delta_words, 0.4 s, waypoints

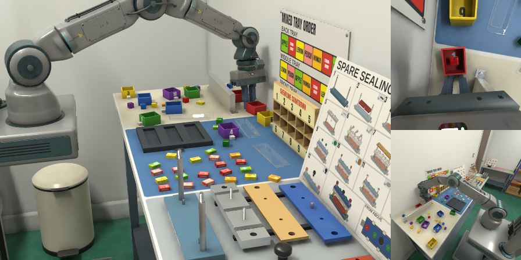R 166 543 1645, 6 99 -11, -89 0 -46, 13. Base. Camera 558, -1 36 93, 100 3 0

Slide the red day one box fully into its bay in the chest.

R left 5 up 48 near 21 ccw 6 close 6 B500500500
